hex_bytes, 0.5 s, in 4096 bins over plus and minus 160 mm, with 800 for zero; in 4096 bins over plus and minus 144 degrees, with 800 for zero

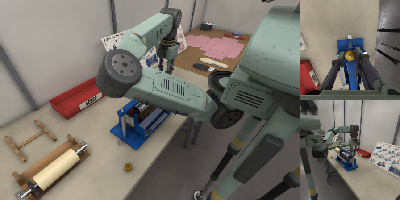R 80 394 657, 0 100 0, 74 0 -68, 28. Base. Camera 1385, 2 65 76, 100 -3 0

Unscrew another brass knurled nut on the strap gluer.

8077FC7FD7FE7FF46FD90800800800
